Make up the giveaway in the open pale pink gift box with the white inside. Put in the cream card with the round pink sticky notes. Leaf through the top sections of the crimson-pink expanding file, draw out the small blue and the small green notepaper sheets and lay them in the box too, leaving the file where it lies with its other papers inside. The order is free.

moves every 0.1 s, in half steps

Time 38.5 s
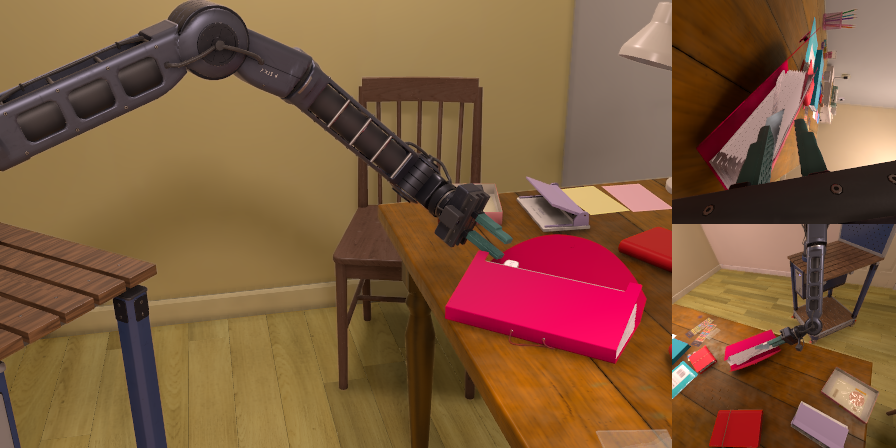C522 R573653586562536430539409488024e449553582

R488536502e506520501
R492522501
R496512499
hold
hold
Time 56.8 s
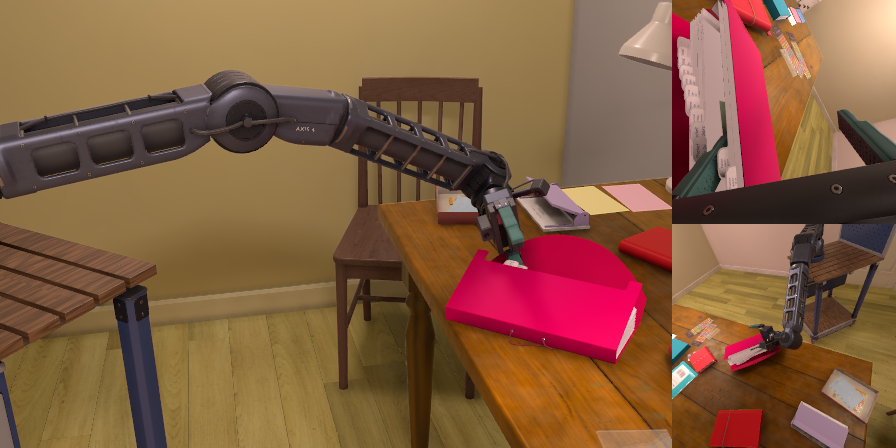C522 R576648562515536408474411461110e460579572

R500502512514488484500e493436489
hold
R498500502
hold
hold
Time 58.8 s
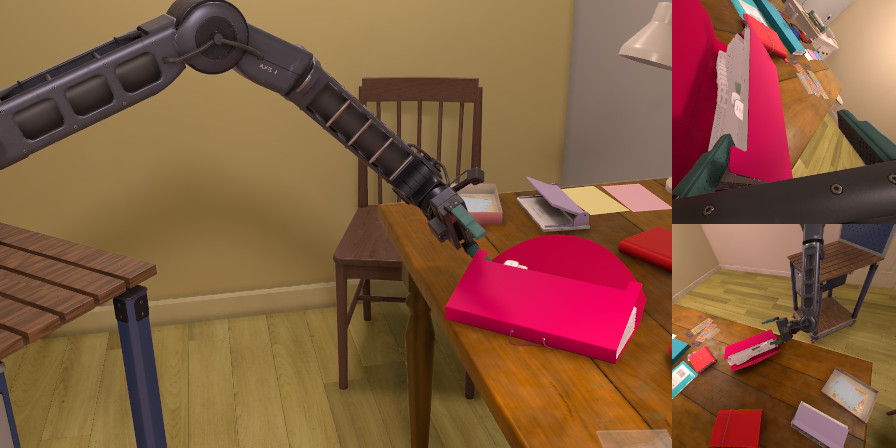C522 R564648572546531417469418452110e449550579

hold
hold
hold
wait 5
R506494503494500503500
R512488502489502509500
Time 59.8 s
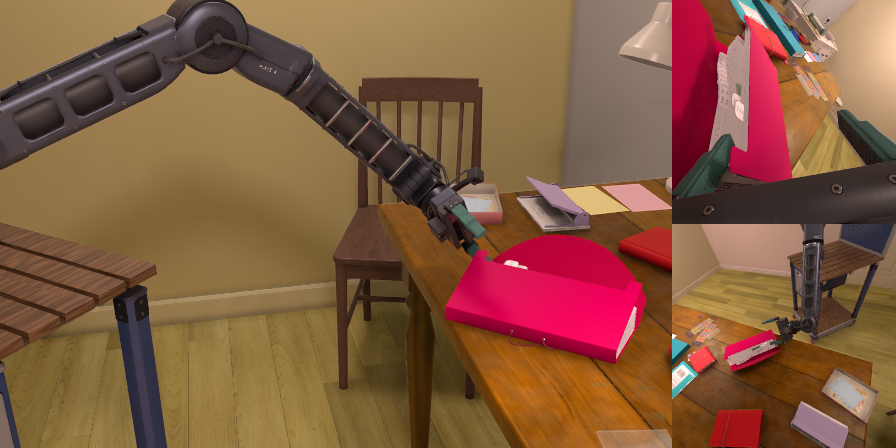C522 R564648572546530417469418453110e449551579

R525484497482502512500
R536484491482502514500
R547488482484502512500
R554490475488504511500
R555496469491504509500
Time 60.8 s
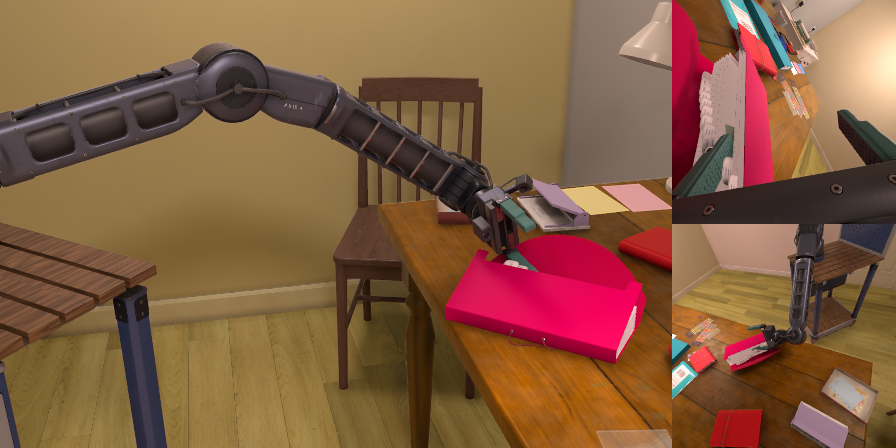C522 R581644563539522411479407468110e457570576

R498502482501516506500
R490504484505528509500
R483508490508536513500
R481510491510540514500
R484512496511532510500
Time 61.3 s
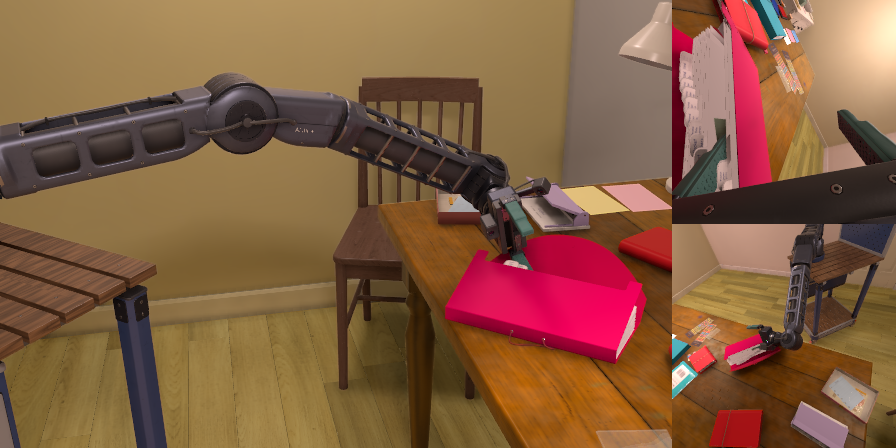C522 R579645561520528406479407469110e460582574

R490514497512520504500
R494510497508508497500
R498506500507502495500
R497504506509496491500
R496502512512492487500
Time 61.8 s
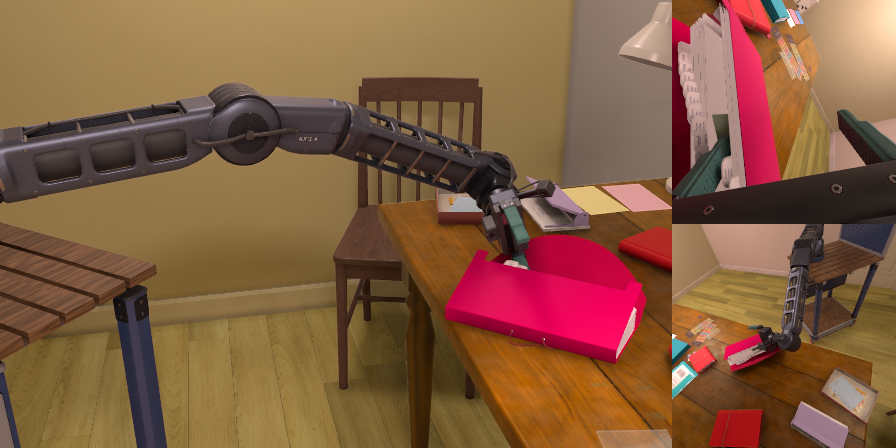C522 R578648561513535407475411463110e461586572

R496498514514490486500
R498502512512492487500
R499500508509494491500
hold
hold
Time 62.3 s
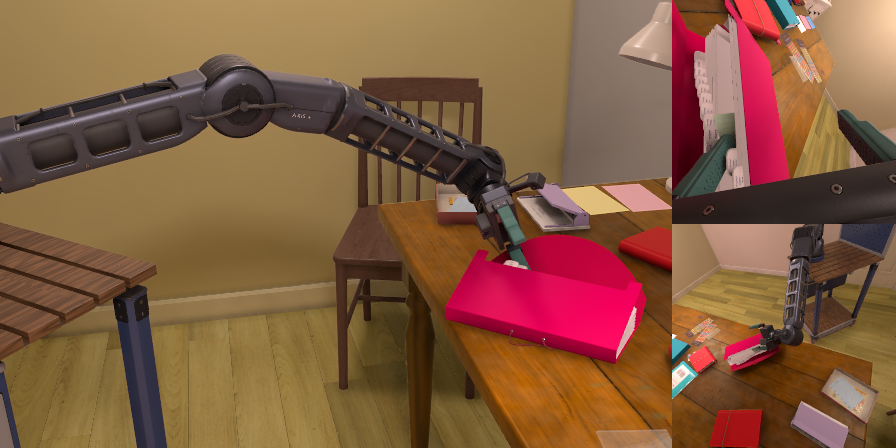C522 R577648563520540411471415456110e459574572

hold
hold
R498502502502500498500e503496492
R494504501505500497500
R487504504505498495500
R480504511505496495500
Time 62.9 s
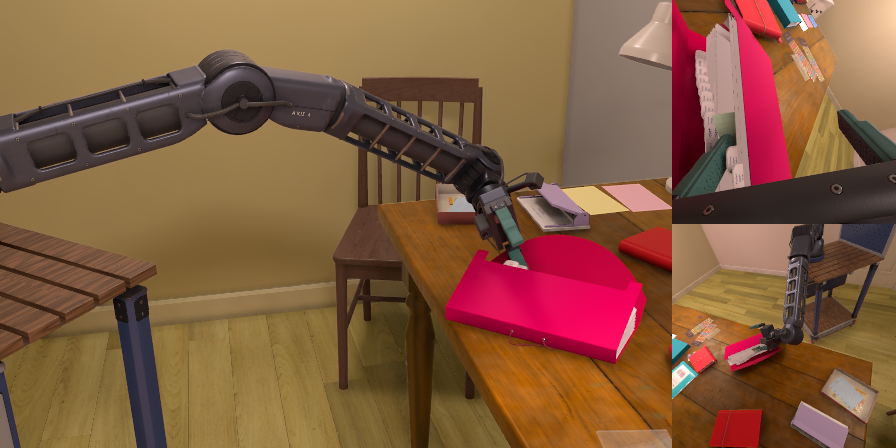C522 R577648563521541411469417454110e459572570

R475502517503494494500
R473500519501492492500
R471500520499488492500
R471500520495486491500
R469498522493484491500
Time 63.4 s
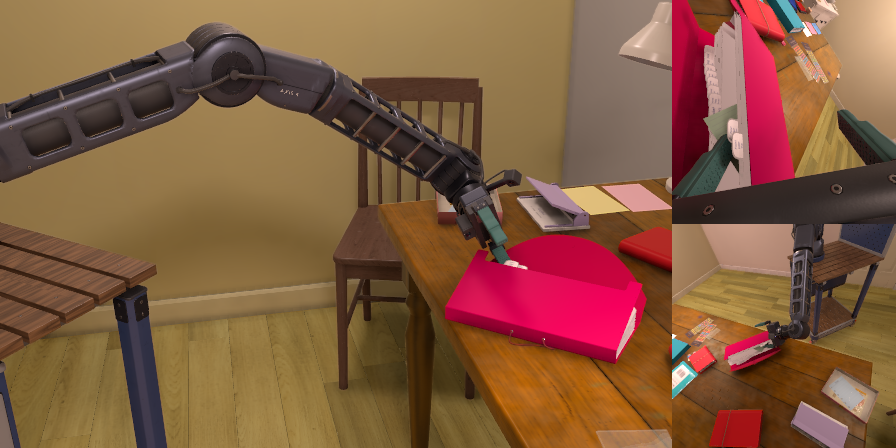C522 R571649567530540413468419451110e456561573

R471498522491482491500
R475498519493484493500
R482498514495488495500
R489500509496492497500
hold
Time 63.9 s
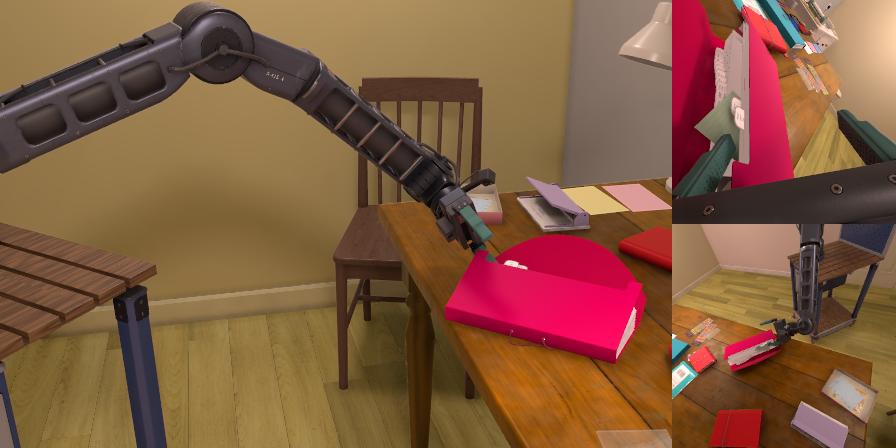C522 R566649571541534415469418452110e451554577

hold
hold
R500494502496500499500
R501490506492496501500
R502482512485492504500
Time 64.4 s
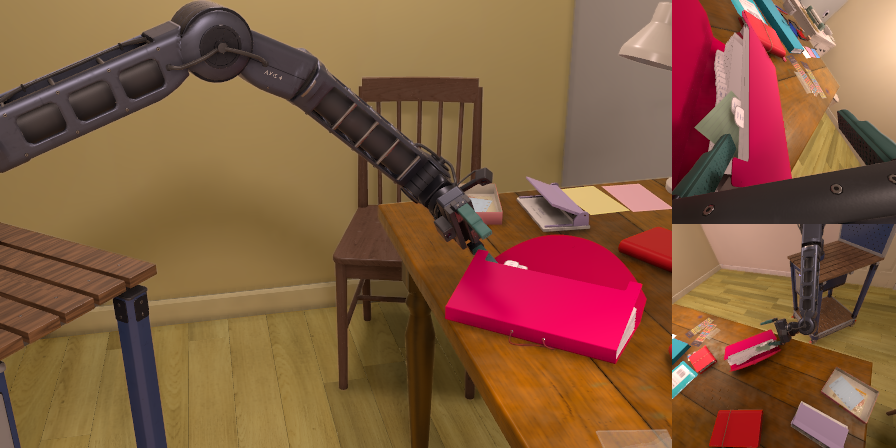C522 R566648572543531415470416455110e451554578

R506478515483486510500
R511480522482480516500
R515484524483474522500
R519490527486470528500
R522494529490468531500
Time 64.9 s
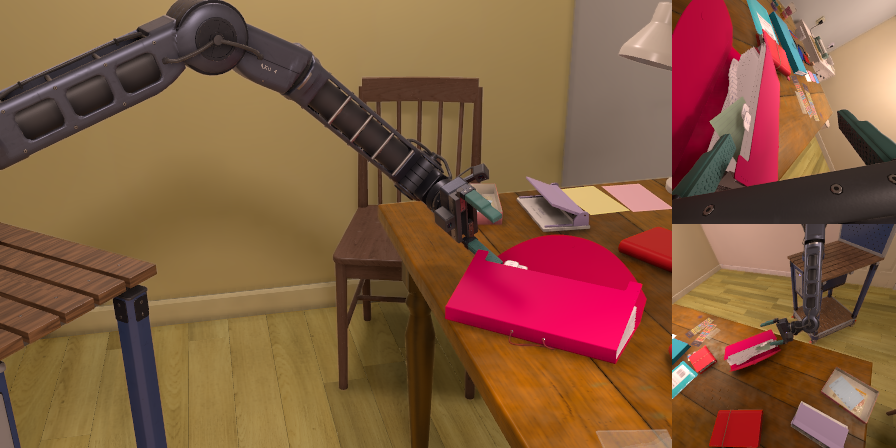C522 R568644576552527419488409462110e449551580

R524498532489468533500
R524498532490468531460
R519500527492472527460
R513500520495480520460
R507502511496488512500
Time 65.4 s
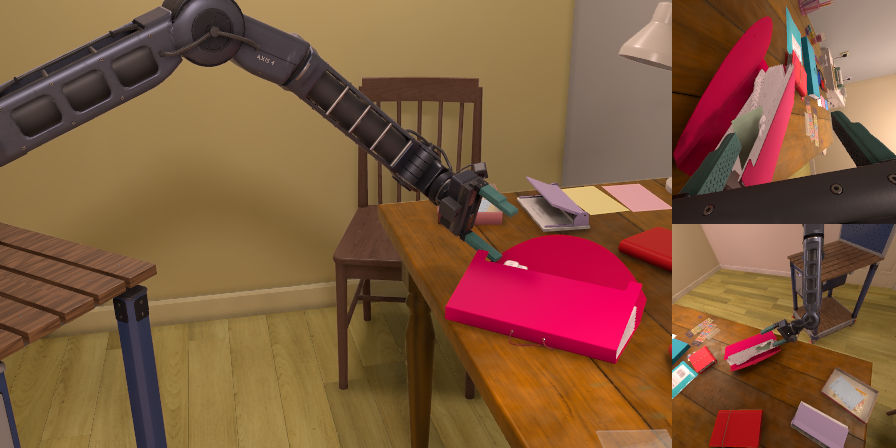C522 R573644582562535430517407468087e448547578

R503504506499494504460
R499510504500498502460
R499518506500500500467
R497530508
R497538510
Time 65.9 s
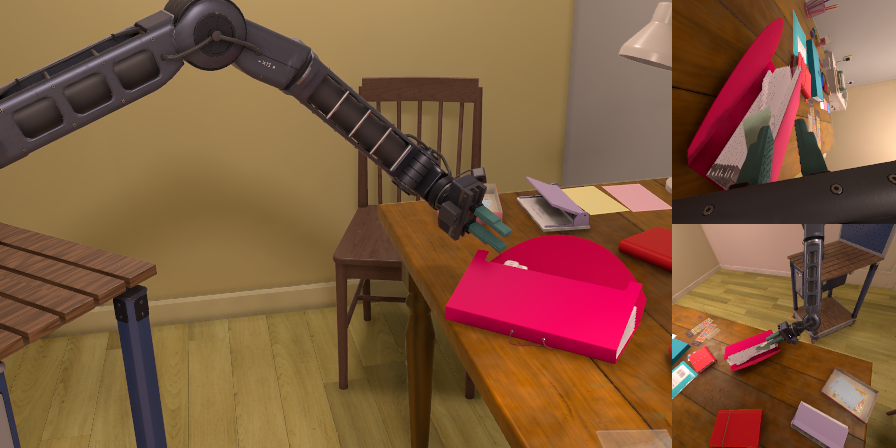C522 R573648583562535430519407469024e449549579

R496546512e511534506
R496550514
R496548512
R496540512
R497524508
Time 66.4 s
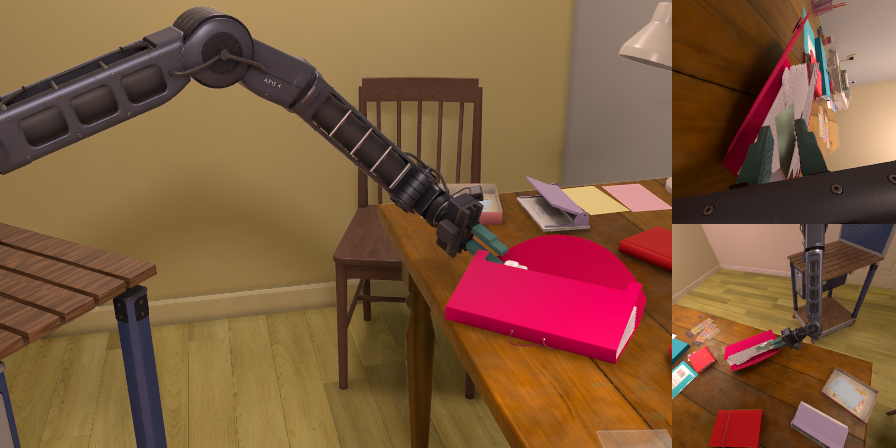C522 R572658586562535430518407469024e451556581

hold
R500502500
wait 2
R505500495
R509504491
R514508484
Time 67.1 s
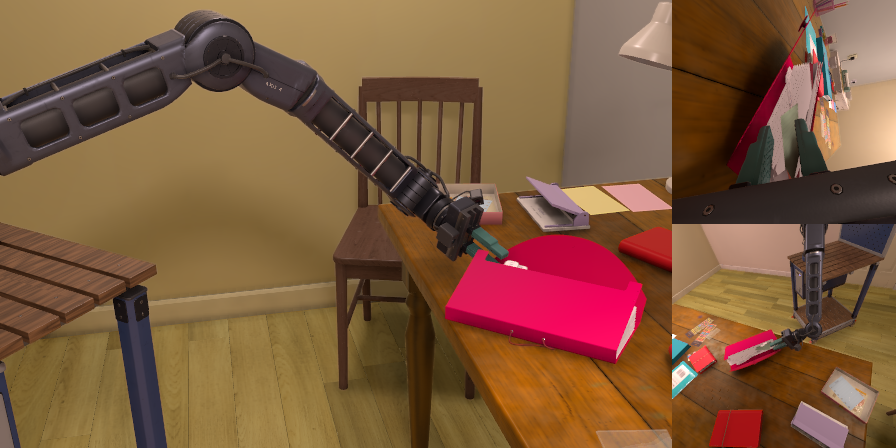C522 R573659585562535430518407469024e451558581

R519510478
R522512475
R524512475
R519512478
R514508484
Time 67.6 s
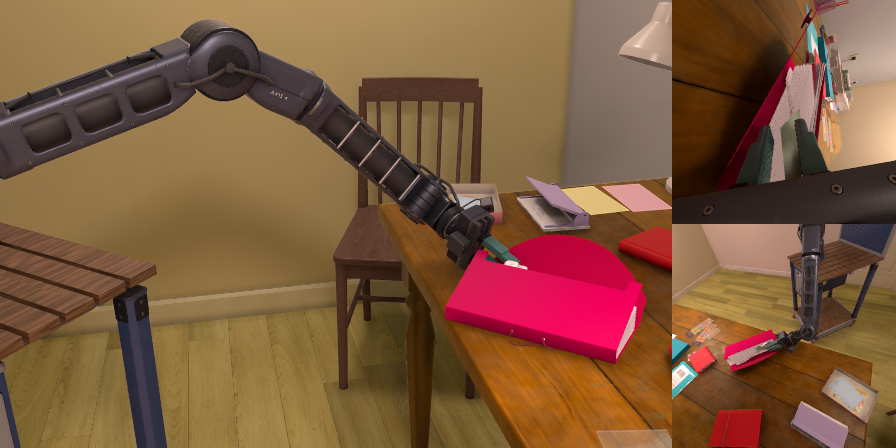C522 R577661581562535430519407469024e453561579

R510504489
hold
hold
R500500500500500500476
hold
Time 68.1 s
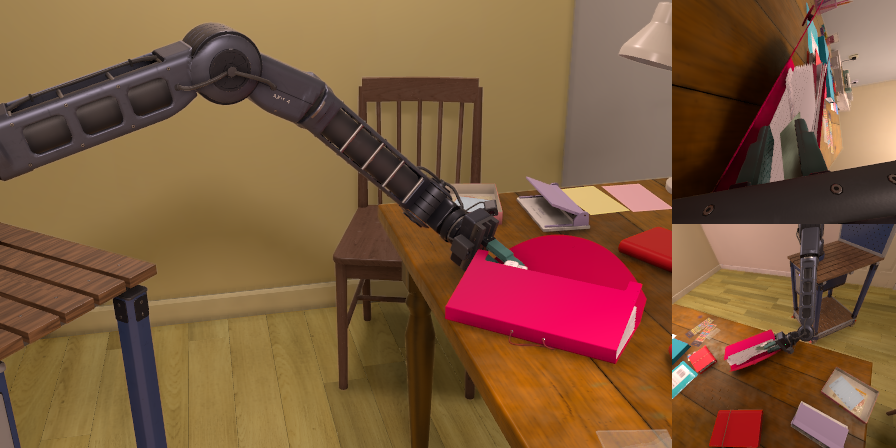C522 R578662579562535430518407469024e454562578

hold
hold
hold
hold
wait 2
R501496506500498500500
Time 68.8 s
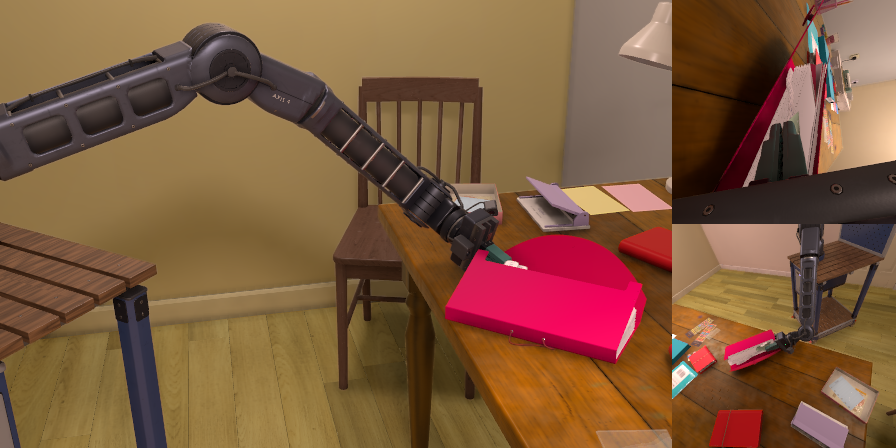C522 R578662579562535430518407469001e454562578

R502492512500494500500
R505484521500488500500
R507480525500484500500
R508474527500484500500
R508474527500484500500
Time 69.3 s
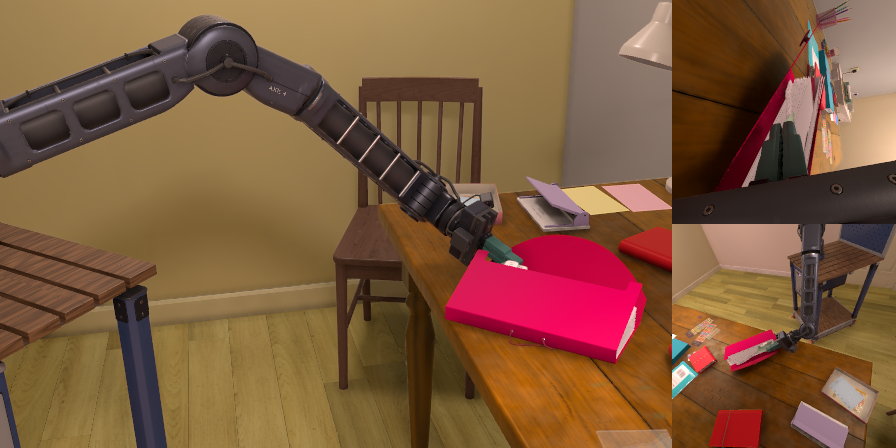C522 R579659583567535435521407471001e452559579

R508472527500484500500
R507470525500486500500
R503476521500488500500
R502482514500492500500
R503490510500494500500
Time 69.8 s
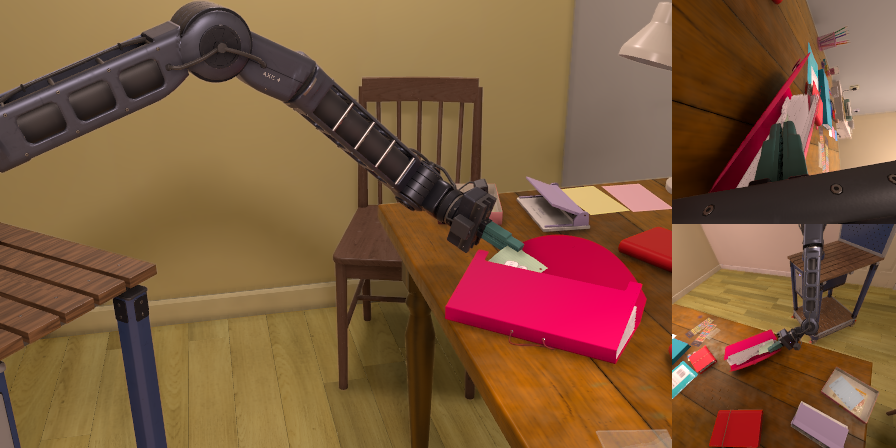C522 R581653588574535443524407473001e450553579

R501494504
hold
hold
R501496506502498500500
R502488512504496499500
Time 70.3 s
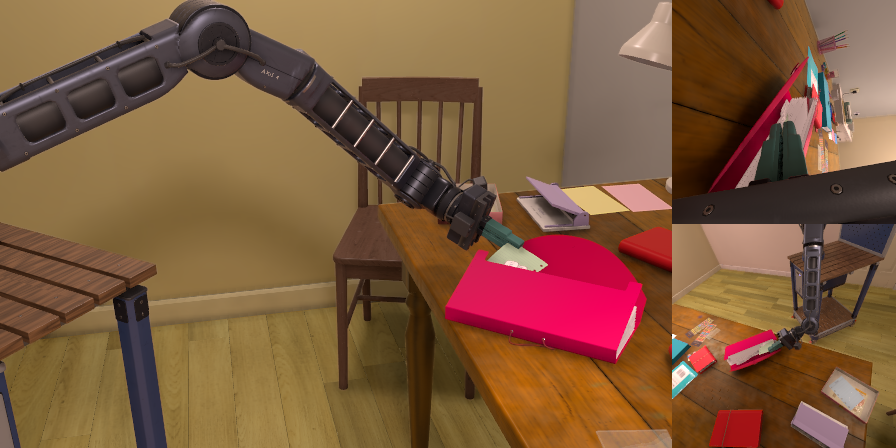C522 R581653589575536444524407473001e450553579

R505478523506494497500
R508470533509492495500
R510464546511490491500
R511458554516488490500e490476499
R510456560521488491500
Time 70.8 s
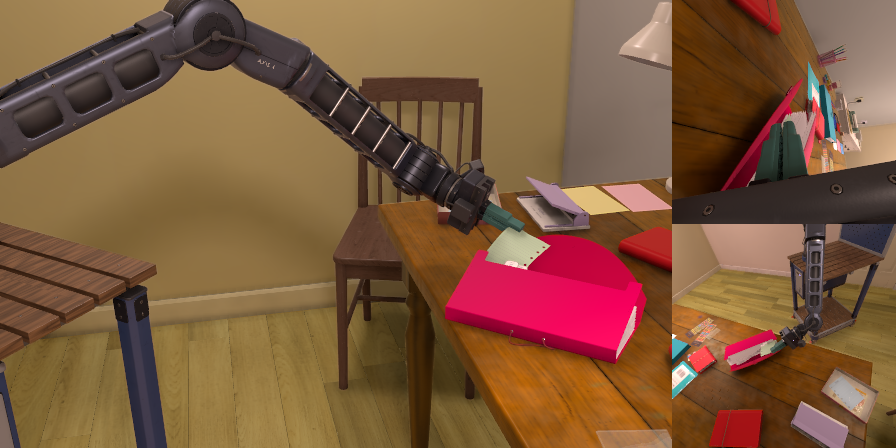C522 R583647596579536450522408469001e448549580

R505452563523486493500
R491448567523480497500
R478442572520476503500
R469444577515472506500
R466454588511470508500
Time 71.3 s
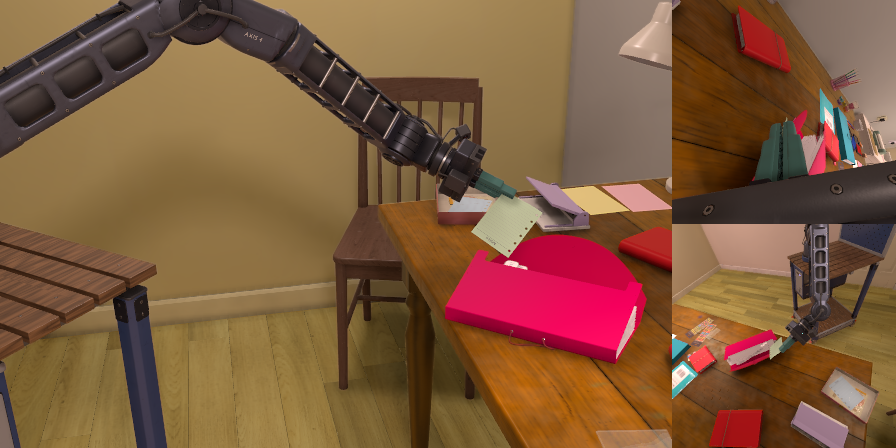C522 R582636610586540467525413457001e443537578

R469472607507470507500
R475488622503472505500
R482500633502474502500
R483506639500476502500e497530538
R483504641500476502500e499534538
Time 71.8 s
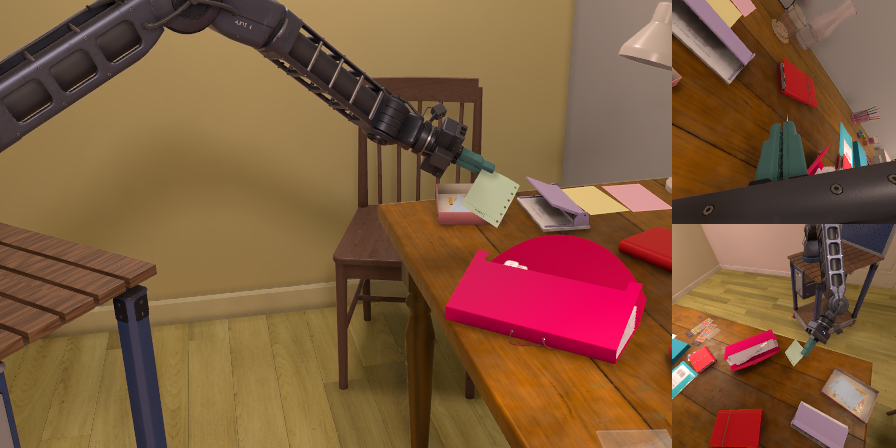C522 R576632635589544488537416461001e440535584

R483506639500476502500e499538538
R481506641500476502500
R483506639500476502500
R483506639502476502500
R483504639502476502500
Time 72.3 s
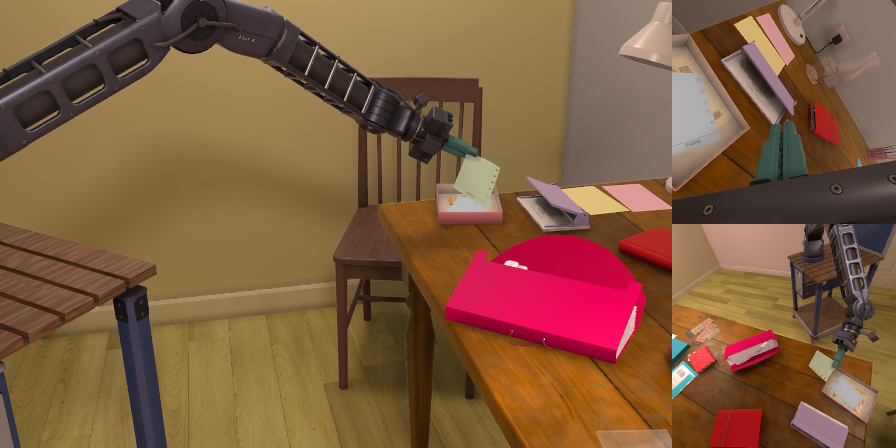C522 R572633669589546505545416469001e439545593

R483508637500476500500
R482510633500476500500
R486522617500480500500
R491530596500486502500
R497534566
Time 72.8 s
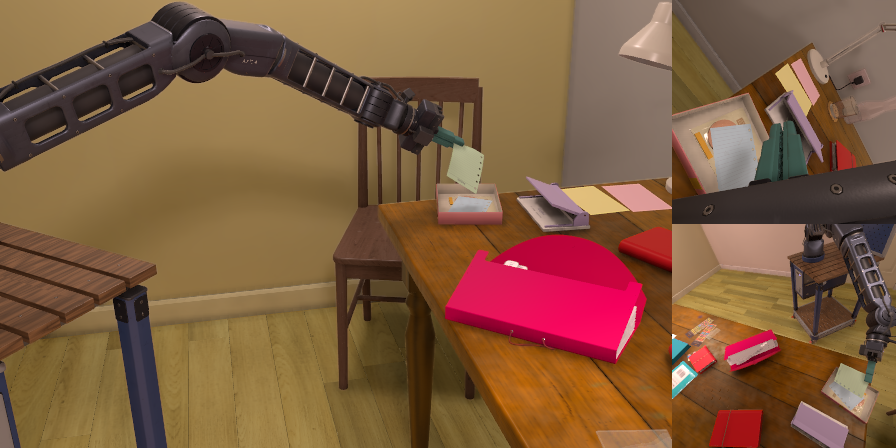C522 R569636694587547518550417476001e438560603

R501528540
R499516522
hold
R500500502
hold
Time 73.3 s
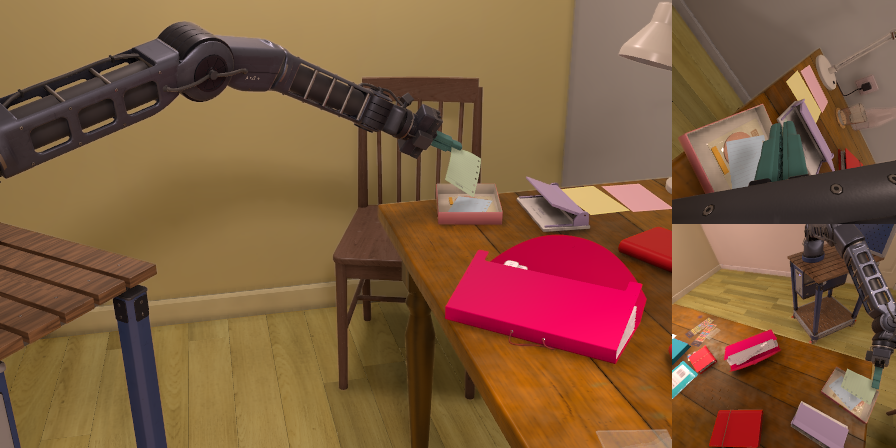C522 R569640702586547519551417477001e438567606

hold
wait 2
R505506497
R507514493
R514526488e511520491
R516534486e513526492
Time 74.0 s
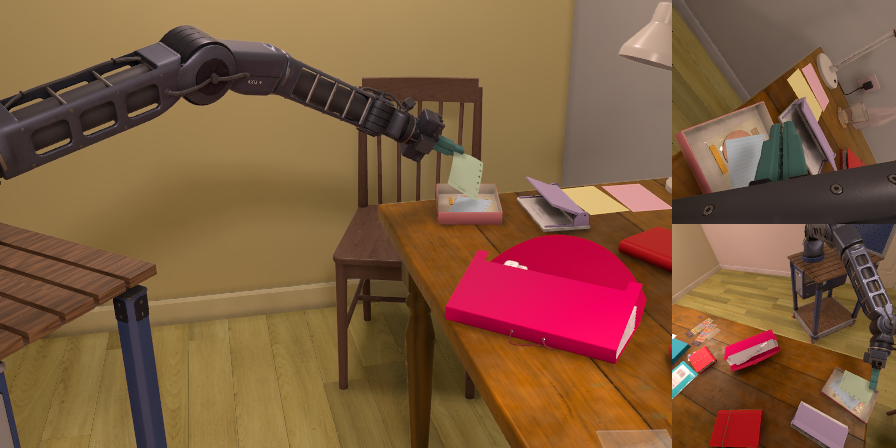C522 R571643700586547519551417477001e439568606

R518540484502500500500e513532492
R516540488504500501500
R509538495508504503500
R502540502511506506500
R492536511517510508500
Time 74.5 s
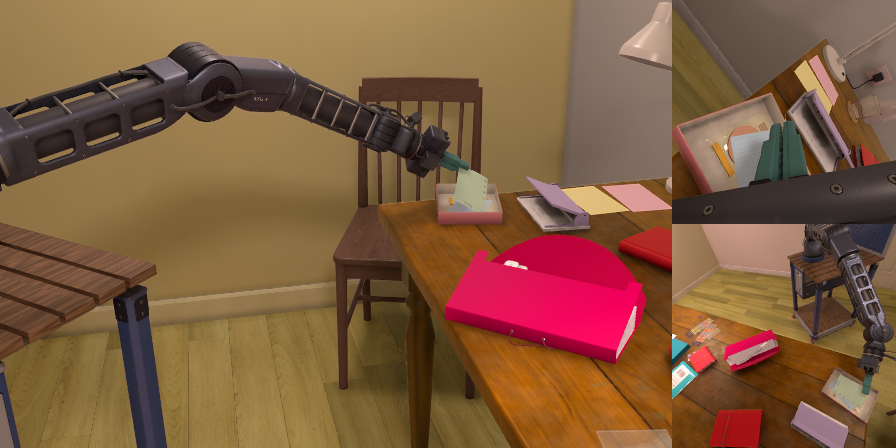C522 R573652699586548520552419471001e441575605

R488536513521512509500
R488536514525514511500
R488536513528518514500
R493534509534522517500
R495534505540526520512
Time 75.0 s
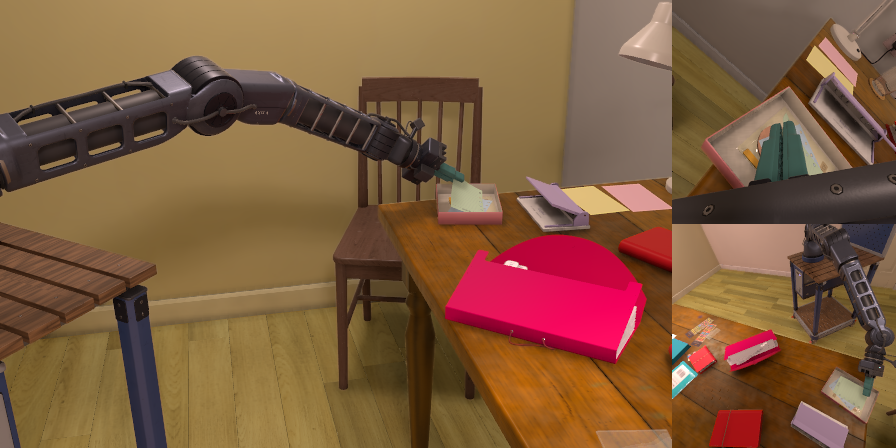C522 R571660702583552519553433448001e441582606

R497530504538526519500
R497522504532522517527
R498516502521514511500
hold
hold
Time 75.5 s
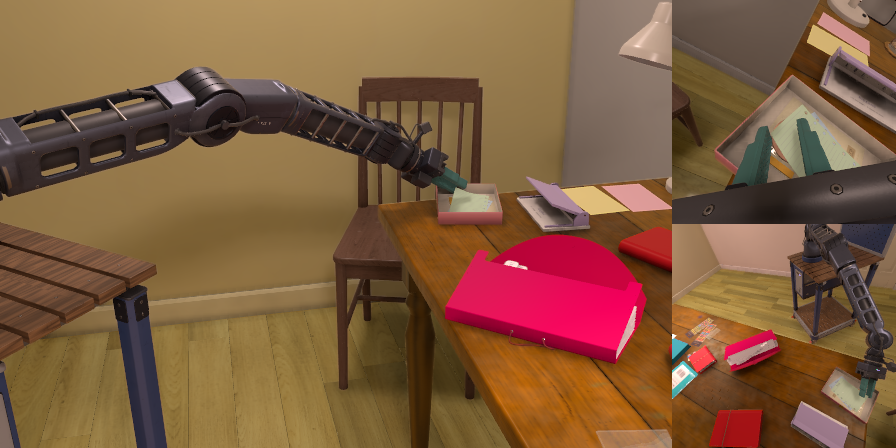C522 R571664702581556519551449431028e442587606

hold
R496494499
R490488497
R480472495502502502500
R475456493505504505500
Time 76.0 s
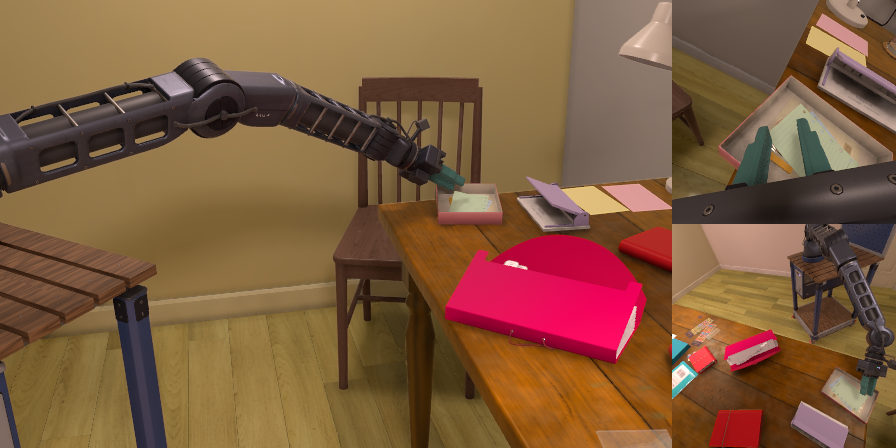C522 R568661702580556519551450430028e442583606

R473436492510510514500
R475420489517516521503e511424463
R481420473526526530500
R484428453536532535507
R490450426543542538500
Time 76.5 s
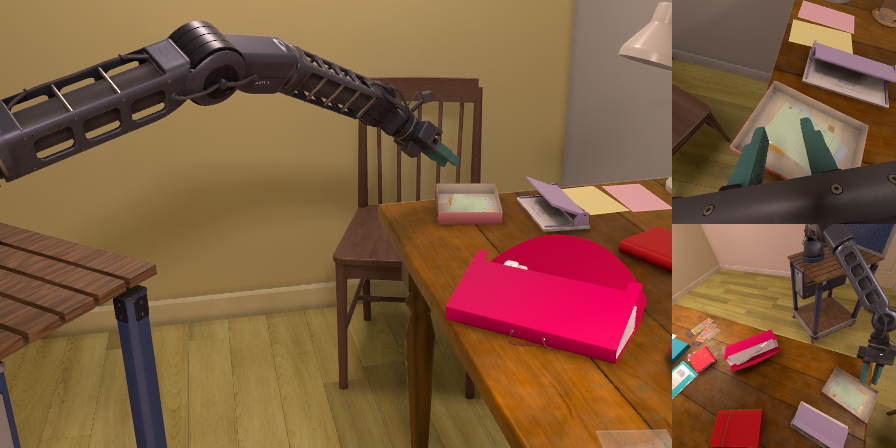C522 R564646696572567517545473415035e444566597

R491468404547548541503
R493484390551552541500
R494486384551554543504
R492488382551554543500
R492488382551554543500
